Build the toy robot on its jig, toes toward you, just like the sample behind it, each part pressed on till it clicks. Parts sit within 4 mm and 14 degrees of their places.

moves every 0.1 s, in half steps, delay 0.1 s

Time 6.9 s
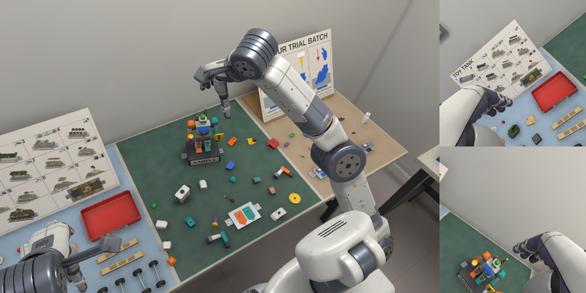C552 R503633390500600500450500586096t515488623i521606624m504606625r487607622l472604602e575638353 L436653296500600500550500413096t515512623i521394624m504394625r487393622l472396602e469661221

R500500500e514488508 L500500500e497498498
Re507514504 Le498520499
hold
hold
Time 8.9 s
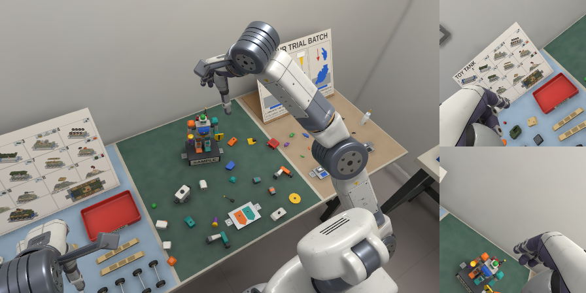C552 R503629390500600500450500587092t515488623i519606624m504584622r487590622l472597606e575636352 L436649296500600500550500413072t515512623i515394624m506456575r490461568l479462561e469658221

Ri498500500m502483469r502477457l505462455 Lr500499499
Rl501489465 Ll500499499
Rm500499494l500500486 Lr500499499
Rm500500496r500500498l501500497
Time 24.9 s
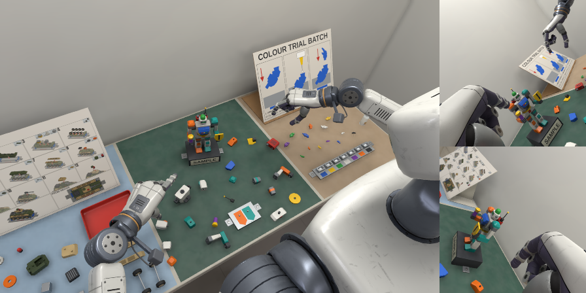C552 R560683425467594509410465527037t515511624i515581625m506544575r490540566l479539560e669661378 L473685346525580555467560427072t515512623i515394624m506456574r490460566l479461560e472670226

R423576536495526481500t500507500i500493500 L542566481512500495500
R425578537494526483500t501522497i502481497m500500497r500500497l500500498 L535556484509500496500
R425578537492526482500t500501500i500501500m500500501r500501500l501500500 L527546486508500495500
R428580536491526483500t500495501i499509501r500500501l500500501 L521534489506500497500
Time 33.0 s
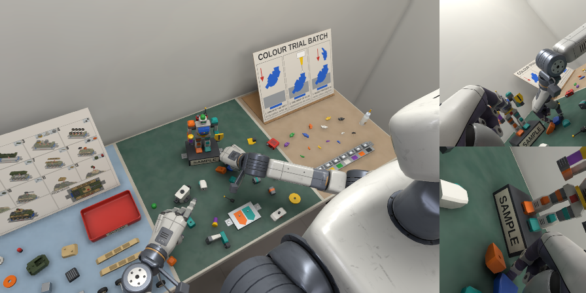C552 R521737411513593534420489559015t512521624i516559626m506543574r491540566l479539560e616692364 L486704340529571565471571436072t515512623i515394624m506456574r490460566l479461560e496681222

R502508504t504510499i501493497m500500499l500500499
R502498504t504518497i502487494m500500497r499500497l500500497
R502482504t504524494i503482491l501500497
R502460504502494501500t503519496i503485494m500500497r500500497e514490520
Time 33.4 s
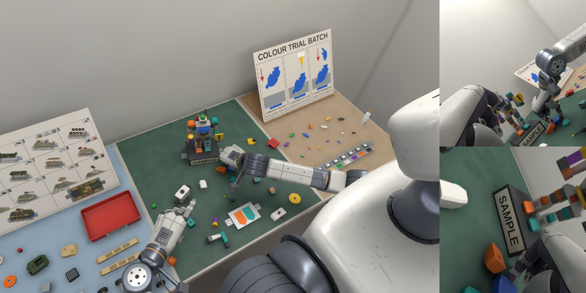C552 R521737412513593534420489559013t513522624i516556625m506543573r490540565l479539558e616692364 L486704340529571564471571436072t515512623i515394624m506456574r490460566l479461560e496681222

R504444500502486501500t502512498i502491497m500500497r500500497l501501497
R510450499499474502500t501509498i501492497m500500497
R512462500497466501500m500500497r500500497
R514472504500462500500t501510498i501491497m500500497r500501497l500500498
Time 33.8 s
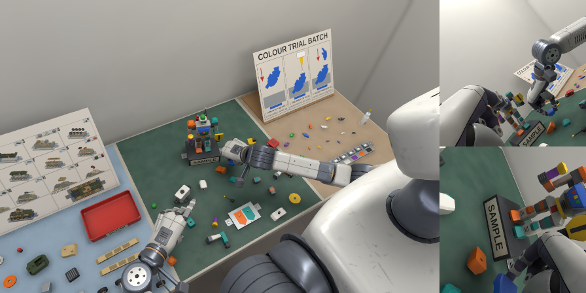C552 R522728412508593535414489550012t513523624i517557625m506543569r490540561l479540555e621690369 L486704340529571564471571436072t515512623i515394624m506456574r490460566l479461560e496681222

R515480502500460500500t501513497i502489496m500500497l500500498
R515484502498460499500t501515497i502487495m500500497r500501497l500501498
R517488503497460501500t502517496i503485494m500500497
R517490503499462502500t502518496i503483493m500501498r500501498l500501499
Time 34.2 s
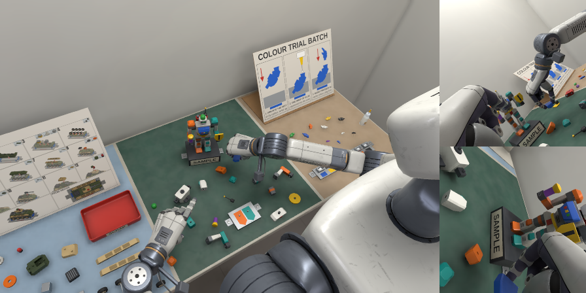C552 R525723412499593536403489524012t513523624i516557625m507544566r490541558l479540552e631683378 L486704340529571564471571435072t515512623i515394624m506456574r490460566l479461560e496681222

R519494504500460500500t503520495i503481492m500501498l500501499
R517496503498460499500t503517496i502484493r499501499
R517498503498460499500t503519496i503482493r499501499
R517498503497460501500t503520495i503482492
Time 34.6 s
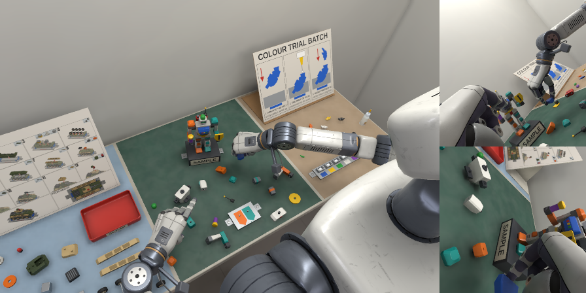C552 R528721413488593534401489495012t512523624i516556625m507545563r490542556l478542551e638673386 L486704340529571564471571435072t515512623i515394624m506456574r490460566l479461560e496681222

R519500504497460501500
R518502506498462499500
R518504506500462500500
R519504504500460500500t504517496i503485494
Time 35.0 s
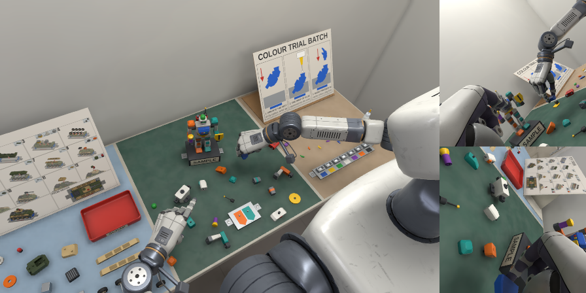C552 R531721413479594529406489467012t512524624i516556625m507545563r490543556l478542551e642663394 L486704340529571564471570435072t515512623i515394624m506456574r490460566l479461560e496681222

R517506503498460499500t504519495i503483493
R515506502498460499500t503513497i502489496
R515508502499460502500t502509499i501492498
R514508504499460502500
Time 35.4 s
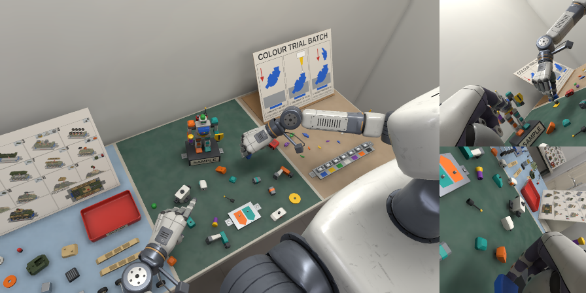C552 R535722414472594522420490441012t512523624i516556625m507545563r490543556l478542551e641660396 L486704340529571564471570435072t515512623i515394624m506456574r490460566l479461560e496681222

R514512504498460499500t502510498i501490496
R514514504501460498500t502509498i502491496
R514516504500460500500i502491497
R514516504500462500500
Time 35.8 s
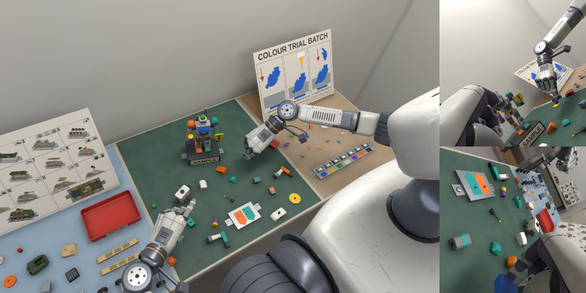C552 R538725414467594512440489420013t512523624i516557625m507545563r490543556l478542551e636662396 L486704340529571564471570435072t515512623i515394624m506456574r490460566l479461560e496681222

R514518504501462498500t502510498i501491497
R513524505501462498500t502509498i501491497
R511528504498462499500
R508534502498468499500
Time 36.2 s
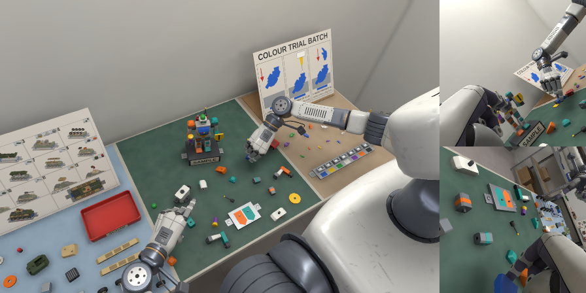C552 R541729414465593503466489407013t513523624i516557625m507545563r490543556l478542551e628663397 L486704340529571564471570435072t515512623i515394624m506456574r490460566l479461560e496681222

R506540501501476498500t501510498
R504536500501486498500t501509499e468502500
R502526501
R499514502
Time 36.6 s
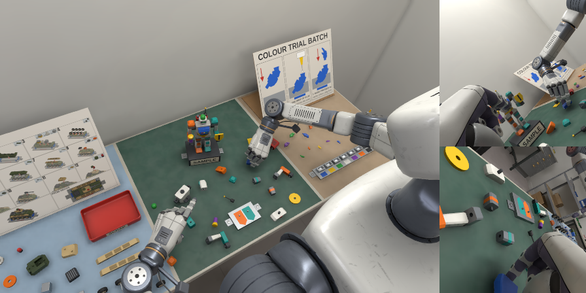C552 R542737414465594495483489402013t512523624i517557625m507545563r490543556l478542551e619664397 L486705340529571564471570435072t515512623i515394624m506456574r490460566l479461560e496681222

hold
Rt502511498i501489496
Rt503513497i502487495
R500506500500500500500t502510498i501490496
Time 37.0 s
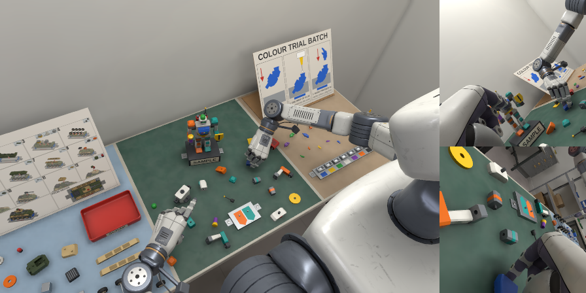C552 R542738415465594496484489402013t512523624i516557625m507545563r490543556l478542551e618664397 L486704340529571564470571436072t515512623i515394624m506456574r490460566l479461560e496681222

Rt501503500i501497499
Rt500498500i500501500
Rt500496500i500503500
Rt500494500i500504500
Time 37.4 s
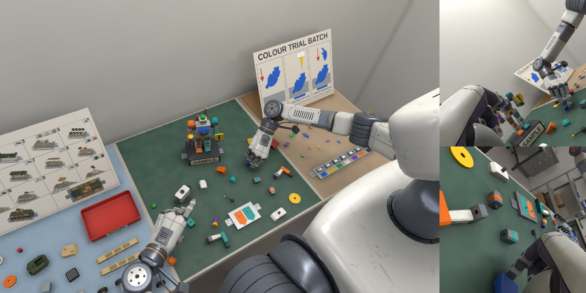C552 R542738415465594496484490402013t512523624i516558626m507545563r490543556l478542551e618664397 L486704340529571564471571436072t515512623i515394624m506456574r490460566l479461560e496681222

Rt502488500i499517499m500499505r500499504l500498504
Rt503486501m500499504l500499503
Rt504486501i499510500m500499508r500498507l501498506
R501504503t505487501m500500506r500500504l501499504
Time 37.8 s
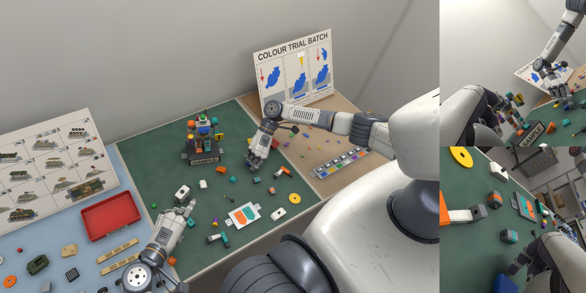C552 R542738414465594496484490402024t512519623i515573625m507544566r490542559l478540554e618664397 L486704340529571565471571436072t515512623i515394624m506456574r490460566l479461560e496681222

Rt506488501m500500506r500500504l500500503
Ri500499500r500500502l500500502
Rt506491500r500500502
Rt506491500
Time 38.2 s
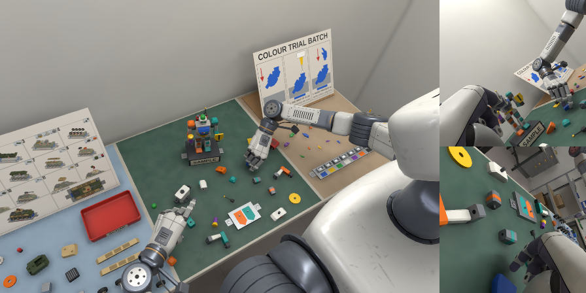C552 R542737414465594496484490402031t513514624i515575625m507543574r490541564l478539558e618664397 L486704340529571565471571436072t515512623i515394624m506456574r490460566l479461560e496681222

Rr500499501l501500501
Rt506492501r500499501
Rt506493501
hold
Rt506493500
R505508503
Rt507494500
hold
hold
Rt507495501
hold
hold
Rt507496500
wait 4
Rt507496500
hold
Rt507497500
hold
hold
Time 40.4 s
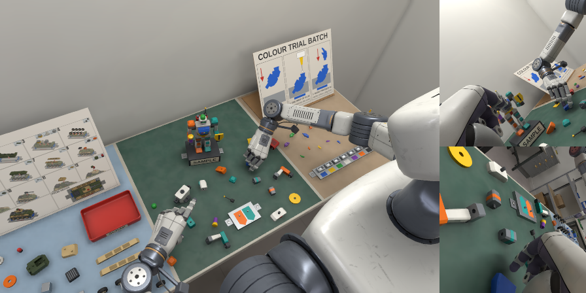C552 R541737414465593496484490402031t515513624i515574625m507543574r490540566l479539559e618664397 L486704340529571564471571436072t515512623i515394624m506456574r490460566l479461560e496681222

R506494501t507492500i500504500
R509480501
R506458501499504502500t502495500
R499442497501508505500t495505500
R483448490505514515500t494509500
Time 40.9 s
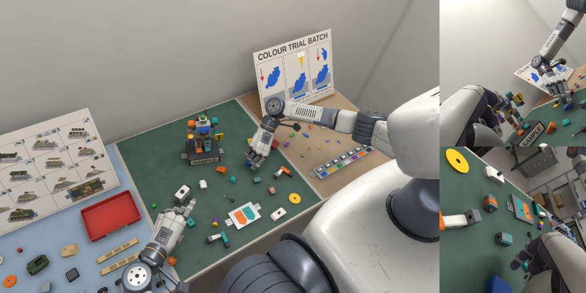C552 R543733415465593496483490402040t521506624i515578625m507543574r490540566l479539559e622662398 L486705341529571564471570435072t515512623i515394624m506456574r490460566l479461560e496681222

R463464480510522522500
R450478478513526526500e542510488
R444486476515526525500
R443492475515526525500
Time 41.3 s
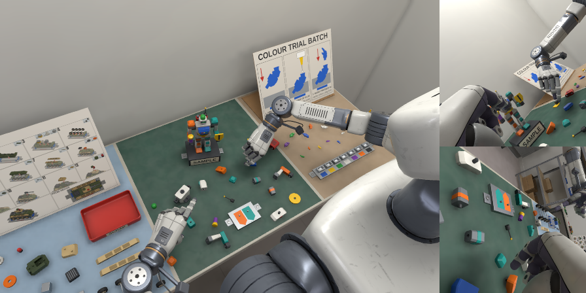C552 R535724412453588508470493405032t515514624i515578625m507543574r490540566l479539559e632663397 L486704340529571564471571436072t515512623i515394624m506456574r490460566l479461560e496681222

R440494476517526526500
R441500474518528525500
R444504476519526523500
R452516479518524520500
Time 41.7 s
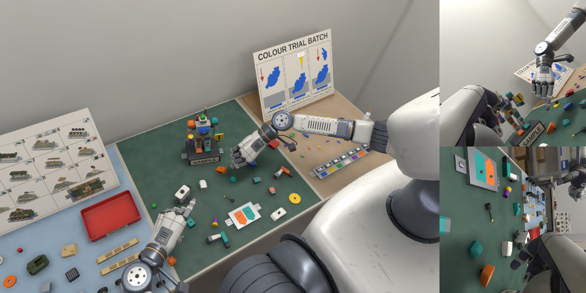C552 R523722408442576529453498412031t515515624i515578625m507543574r490540566l479539559e635667392 L486704340529571564471570435072t515512623i515394624m506456574r490460566l479461560e496681222

R464526483516520516500
R479528488510512511500
R495524497
R500514500
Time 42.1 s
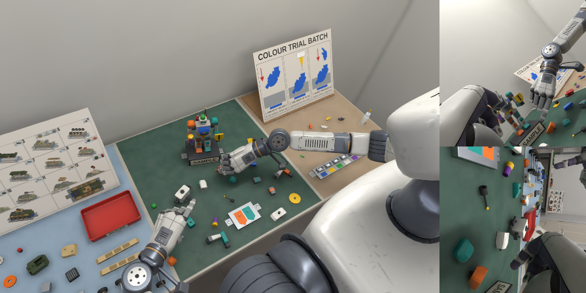C552 R515725405439566544442500419031t515515624i515578625m507543574r490540566l479539559e634673388 L486704340529571564471570435072t515512623i515394624m506456574r490460566l479461560e496681222

R500506500
hold
hold
R499520497499500497500t500504500i500495500
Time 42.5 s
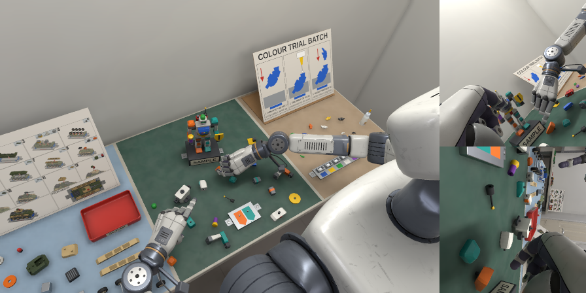C552 R515728405439565545441501419031t515515624i515578625m507543574r490540566l479539559e634674387 L486704340529571564471570435072t515512623i515394624m506456574r490460566l479461560e496681222

R499538497
R501540498i500495500
R502528501t500504500i500495500e491506495
R500518500t500504500i500495500
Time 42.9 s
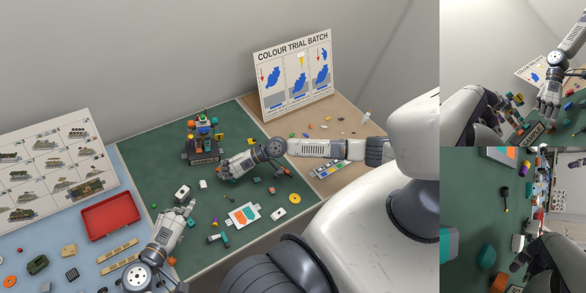C552 R515734405439566545441501419026t515518624i515574625m507543574r490540566l479539559e632676386 L486704340529571564471570435072t515512623i515394624m506456574r490460566l479461560e496681222

R499510502t500504500i500495500
R500504500t500504500i500495500
Rt500504500i500495500
Rt499504500i500495500
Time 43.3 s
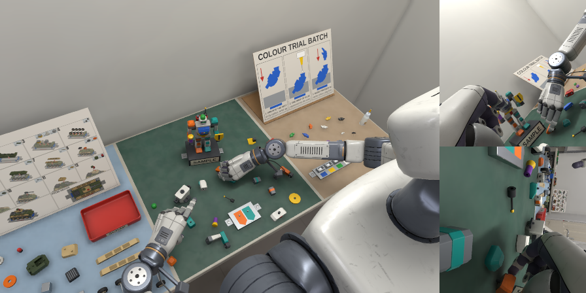C552 R514736405439566545441501419017t516523624i515567626m507543574r490540566l479539559e631676385 L486704340529571564471570435072t515512623i515394624m506456574r490460566l479461560e496681222

Rt499504500i500495500
Rt499504500i500494500
Rt500501500i500498500
Rt501505499i501495498
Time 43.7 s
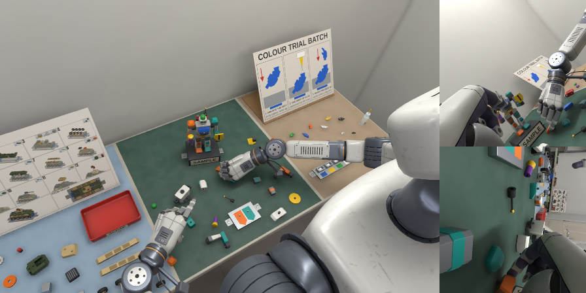C552 R515736404439566545441501419012t514526625i515563626m507543574r490540566l479539559e631676385 L486704340529571564471570435072t515512623i515394624m506456574r490460566l479461560e496681222

Rt501509498i501491497m500500497r500500497l500500498
Rt502512497i502489496
Rt501512497m500500497r500500497l501500497
R500498500t501512497i502488497m500500497r500500497
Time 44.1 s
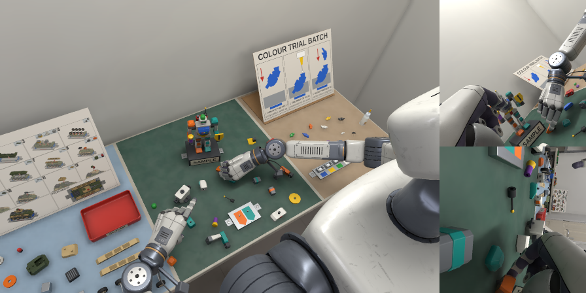C552 R515736405439566545441501419011t515527624i516561625m507544571r490540563l479539558e631676385 L486704340529571564471570435072t515512623i515394624m506456574r490460566l479461560e496681222

R500488500m500500497l501501498
R500474500498500499500m500500497r500500497l500500498
R498456499496502495500
R496446495493506491500m500500497r500501497l500500498
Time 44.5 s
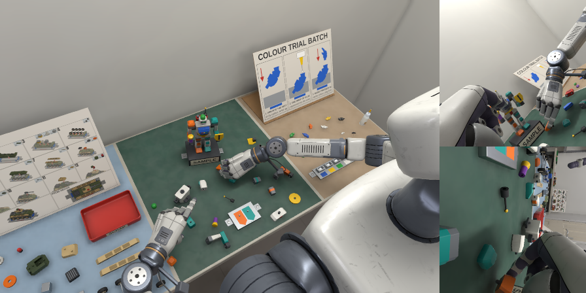C552 R515733404440567545441501419010t515527624i516561626m507544568r490540560l479540555e632675386 L486704340529571564471570435072t515512623i515394624m506456574r490460566l479461560e496681222

R495456488487512483500
R494472483481518477500m500500497r500501498l500501498
R492480482478522478500
R493486480477524477500m500501498r500501498l500501498
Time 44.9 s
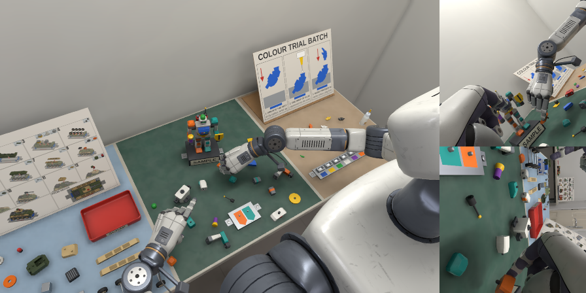C552 R514725402454578543433501426010t515527624i516561626m507544565r490541558l478540553e631670391 L486704340529571564471570435072t515512623i515394624m506456574r490460566l479461560e496681222

R495490481477522477500
R493494480476522479500
R494496478474522480500r500502499l500501499
R494496478474522480500
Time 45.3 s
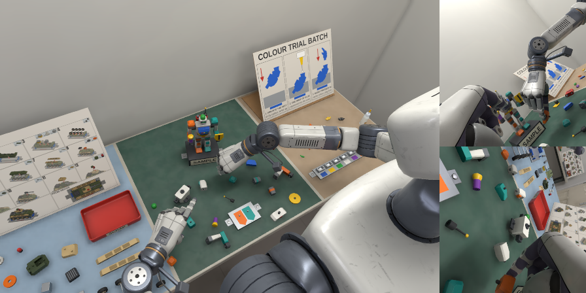C552 R514723397474591533422500438011t515527624i516561626m507545563r490542556l478541551e625670392 L486704340529571564471570435072t515512623i515394624m506456574r490460566l479461560e496681222

R493496480474522480500
R494498478472522481500
R496500479472522484500
R496500479471522485500
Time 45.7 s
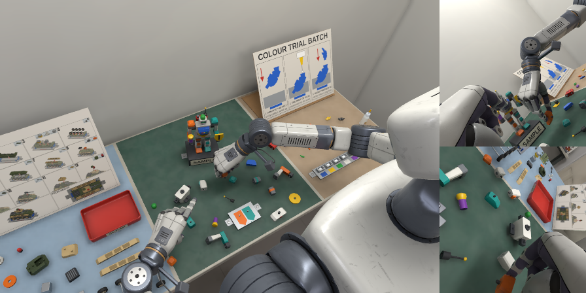C552 R513723392492598517413501451011t515527624i516561626m507545563r490543555l478542550e619671392 L486705340529571564471570435072t515512623i515394624m506456574r490460566l479461560e496681222

R494500478470520487500
R494502478470520487500
R496504479469522489500
R496504479468522491500
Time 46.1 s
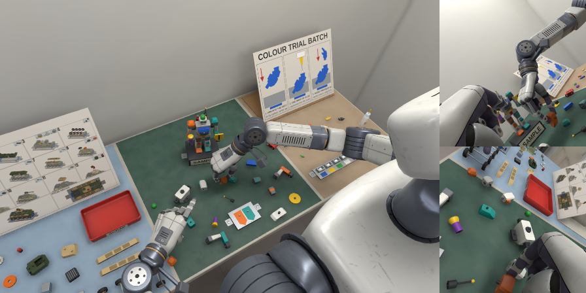C552 R513723386502600496406501465011t515527624i516561626m507545563r490543555l478542550e614672390 L486704340529571564471570435072t515512623i515394624m506456574r490460566l479461560e496681222

R498504480468522491500
R498502480470522492500
R498504480469522493500
R498506480468522495500
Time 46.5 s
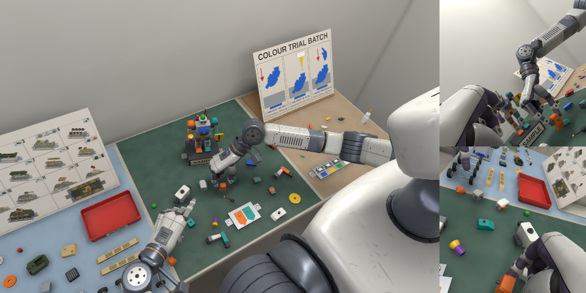C552 R512724381506596472402501481011t515527624i516561626m507545563r490543555l478542550e613675388 L486704340529571564471570435072t515512623i515394624m506456574r490460566l479461560e496681222

R501508479469520498500
R501508479468522500500
R500508481468522500500
R500508481468522500500
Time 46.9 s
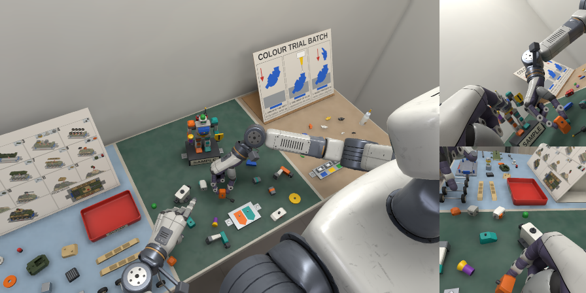C552 R512725376501586449400500497011t515527624i516561626m507545563r490543555l478542550e614679384 L486704340529571564471570435072t515512623i515394624m506456574r490460566l479461560e496681222

R500510481467522501500
R501512482468520502500
R503516483467522504500
R502518485469522505500
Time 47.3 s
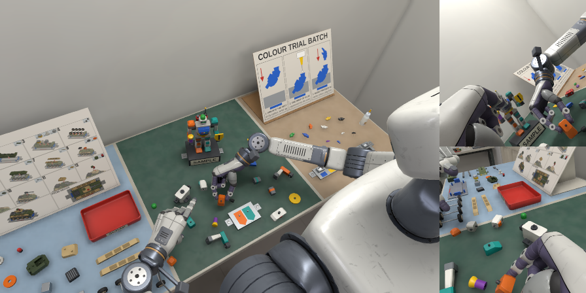C552 R512727371491571430401500513011t515527624i516561626m507545563r490543555l478542550e617683379 L486704340529571564471570435072t515512623i515394624m506456574r490460566l479461560e496681222

R501528487474518505500
R502536489481514505500
R501536494489508503500
R501526498
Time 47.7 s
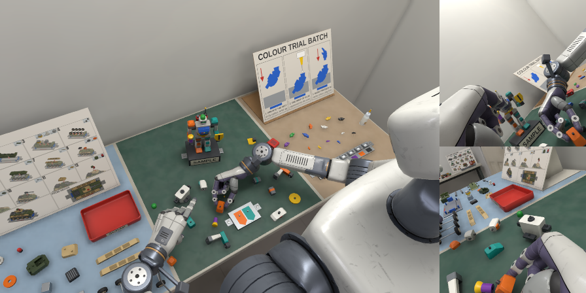C552 R512733368480558421403500525011t515527624i516561626m507545563r490543555l478542550e619688371 L486704340529571564471570435072t515512623i515394624m506456574r490460566l479461560e496681222

R500514500
hold
Rt502512497
hold
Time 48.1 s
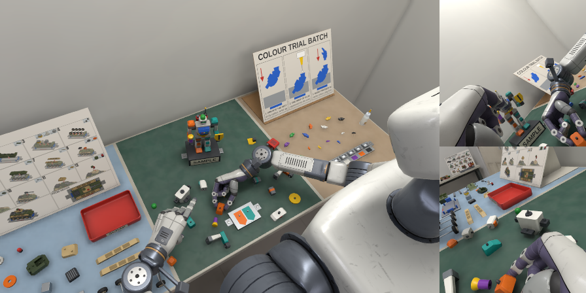C552 R512735368479557421403500526011t515527624i516561626m507545563r490543555l478542550e618689370 L486704340529571564471570435072t515512623i515394624m506456574r490460566l479461560e496681222

R500502500503500499500
R501502503511500497500
R501504505519500495500
R501506505522500494500
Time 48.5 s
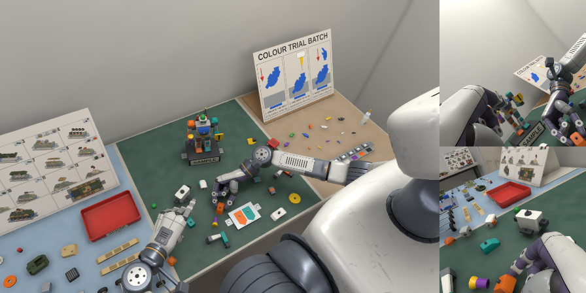C552 R512735369479560423403500526011t516527624i516561626m507545563r490543555l478542550e618689370 L486705340529571564471570435072t515512623i515394624m506456574r490460566l479461560e496681222

R501508505522500494500e510488518
R500508504522500494500e509490517
R501508503520500493500
R502508501516500496500
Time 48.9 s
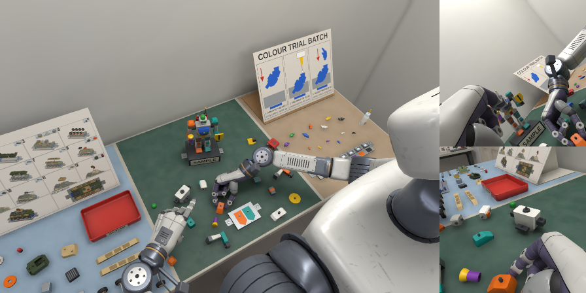C552 R512738370483574435403500526011t516527624i516561626m507545563r490543555l478542550e620687373 L486705340529571564471571435072t515512623i515394624m506456574r490460566l479461560e496681222

R501506503513500498500
R500504500508500498500
hold
hold
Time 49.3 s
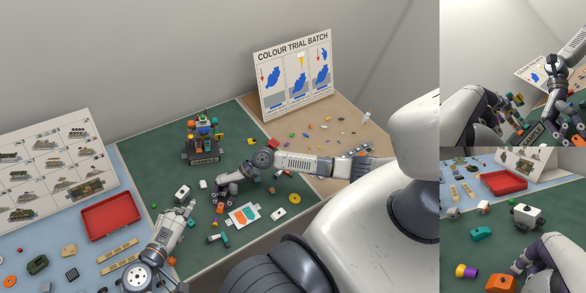C552 R512738371484579441403500526011t516527624i516561626m507545563r490543555l478542550e621687374 L486704340529571564471571436072t515512623i515394624m506456574r490460566l479461560e496681222

Rt500509498i501491497
Rt500503499i500497499
Rt500499500i500501500
Rt500497500i500503500
Rt500496500i500506500
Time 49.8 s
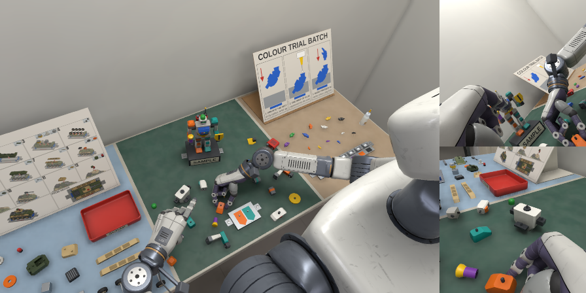C552 R512738371484579441403500526012t517526624i516561626m507545563r490543555l478542550e621687374 L486704340529571564471571435072t515512623i515394624m506456574r490460566l479461560e496681222

Rt499489500i499516500m500500502r500498504l501498504
Rt498488500i499517500m500498507l500499503
Rt497489500i498516500m499499509r500498507l501498506
Ri498511499l500499503
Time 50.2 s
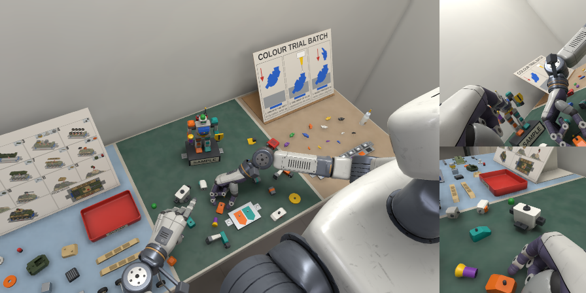C552 R512738371484579441403500526025t517518624i516572625m507544566r490542558l478540553e621687374 L486704340529571564471570435072t515512623i515394624m506456574r490460566l479461560e496681222

Rt497495499m500500504r500500502
Rt498504500i499500500m500500502r500499504l501500503
Rt499510499i501492500m500500501r500500502l501500502
Rt499515499i501487500m500500497r500500499l501501499
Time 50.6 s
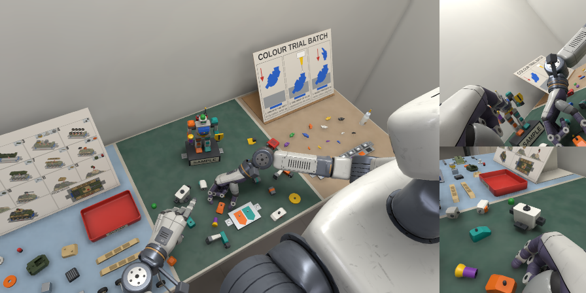C552 R512738371484579441403500526034t516513624i515581624m506543573r490541563l478539557e621687374 L486704340529571564471571435072t515512623i515394624m506456574r490460566l479461560e496681222

Rt500514498i502487499
Rt500510499i501491499m500500497r500500497
R501502498t499504499i500495499m500500497r500500497l500500498
R500500500t499499500i500499500m500500497l500500498
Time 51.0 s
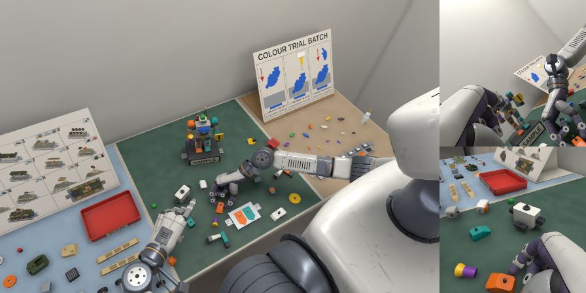C552 R512739371484579441403500526012t517528623i516567624m506543570r490541562l479540556e621687374 L486704340529571564471570435072t515512623i515394624m506456574r490460566l479461560e496681222

Rt498497501i499503501m500500497r500500497l500500498
Rt499495502i499505502m500501499r499501499
Rt499492501i499507501m500500502r499500502l500500502
Rt499493501m500500504r500500504l500499503
